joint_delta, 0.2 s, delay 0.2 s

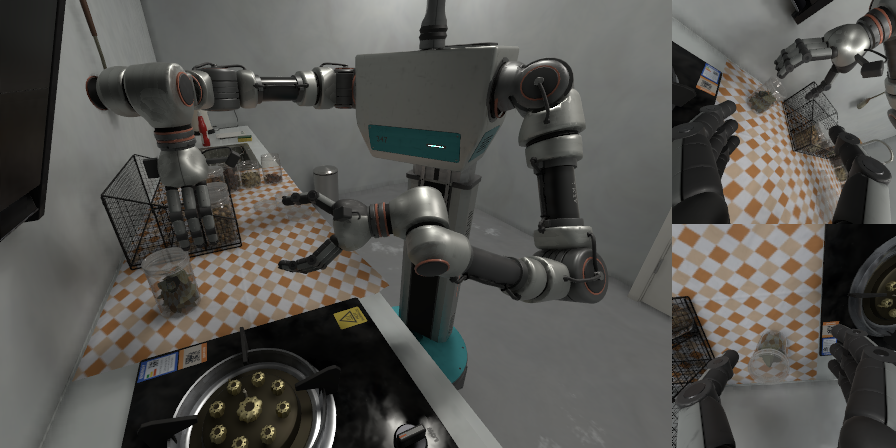R joints 93 26 -89 66 -88 94 159, 649 -156 203, 0 0 -100, 49 87 0, 107, tips 0 -63 145, 23 61 147, 0 61 147, -23 61 147. L joints 21 24 -28 111 -116 41 -70, 554 -3 192, 53 -83 -18, -50 -48 72, 107, tips 0 63 145, 23 -62 147, 0 -62 147, -23 -62 147. Torso joints 697. Base. Camera 873 390 463, -66 -59 -46, -65 76 -4

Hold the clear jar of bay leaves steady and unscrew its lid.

R494515498460495495501501t500499500i500500500m500500500r500500500 L554414400354417408370501t500500500i500500500m500500500r500500500 B500500500
